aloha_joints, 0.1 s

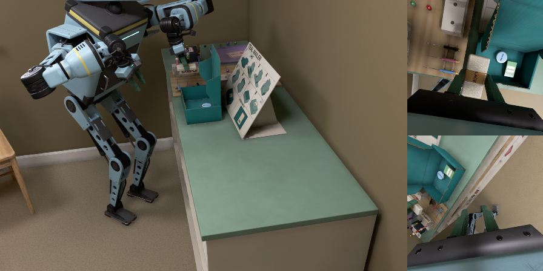R joints 113 70 -66 127 105 -83 58, 415 -242 216, 13 37 -92, 5 -93 -37, 32. L joints 133 22 -93 116 91 -97 131, 433 79 182, 21 17 -96, 61 -79 -1, 44. Torso joints 388. Base. Camera 1446 -1422 918, -45 72 -53, 86 50 -5
[2.318, 0.389, -1.630, 2.030, 1.593, -1.690, 2.279, 0.40, 1.967, 1.218, -1.149, 2.224, 1.827, -1.452, 1.011, 0.29, 0.388, 0.000, 0.000, 0.000]

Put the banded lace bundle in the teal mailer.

[2.247, 0.306, -1.676, 1.888, 1.504, -1.642, 2.253, 0.31, 1.967, 1.217, -1.149, 2.224, 1.827, -1.451, 1.011, 0.29, 0.388, 0.000, 0.000, 0.000]
